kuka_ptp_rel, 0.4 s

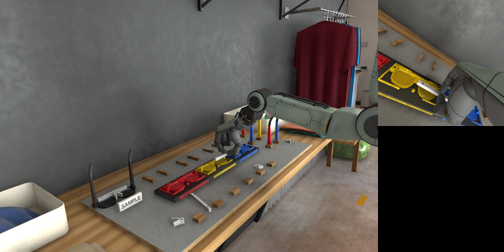R joints -15 -3 104 -3 -60 3, 555 139 49, 7 1 -100, 98 21 7, 0, tips 22 44 128, 25 66 131, 8 53 76, -13 51 68. Torso joints 758. Base. Camera -265 715 436, 86 -44 -26, -47 -88 -5

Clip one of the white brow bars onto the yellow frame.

PTP_REL {A1 -5.85, A2 3.06, A3 -3.23, A4 -2.48, A5 1.32, A6 3.56}
